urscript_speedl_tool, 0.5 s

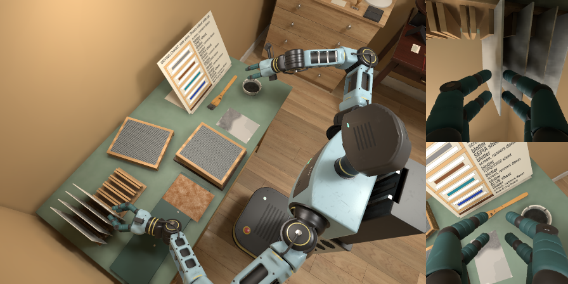R 203 802 752, -53 74 41, 80 28 53, 24, tips 18 -20 131, 19 20 131, -19 20 131, -19 -20 131. L -319 923 167, -95 9 28, -29 0 -96, 15, tips 18 16 131, 19 -15 131, -19 -16 131, -19 15 131. Base. Camera 1853, 3 89 45, 100 -4 0

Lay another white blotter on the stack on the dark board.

speedl(in_tool([0.000, 0.000, 0.000, 0.00, 0.00, 0.00]), a=5) # right
rq_move(200) # right
set_thumb([0.000, 0.000, 0.000]) # right
set_index([0.000, 0.000, 0.000]) # right
set_middle([0.000, 0.000, 0.000]) # right
set_ring([0.000, 0.000, 0.000]) # right
speedl(in_tool([0.000, 0.000, 0.000, 0.00, 0.00, 0.00]), a=5) # left
rq_move(242) # left
set_thumb([0.000, -0.009, -0.001]) # left
set_index([0.000, 0.011, 0.000]) # left
set_middle([0.000, 0.011, 0.000]) # left
set_ring([0.000, -0.011, -0.001]) # left
set_base([0.000, 0.000, 0.000])
